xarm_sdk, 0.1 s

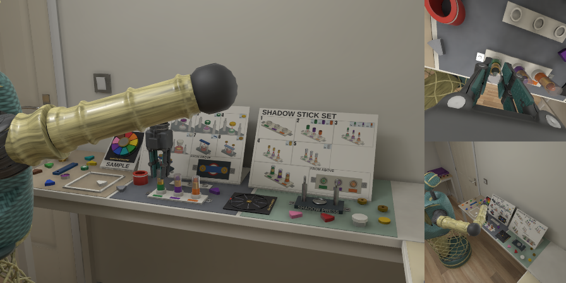R 587 -151 85, -3 0 -100, 44 -90 -1, 23. Base. Camera -273 -1293 584, 67 69 -27, 71 -70 -1
arm.set_servo_cartesian([586.7, -150.7, 85.2, -179.4, 1.3, 26.3])
arm.set_gripper_position(174)
base.move(0.0, 0.0, 0.0)

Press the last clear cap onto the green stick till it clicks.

arm.set_servo_cartesian([587.0, -151.3, 79.3, -179.4, 1.3, 26.3])
arm.set_gripper_position(90)
base.move(-0.1, 0.0, 0.0)
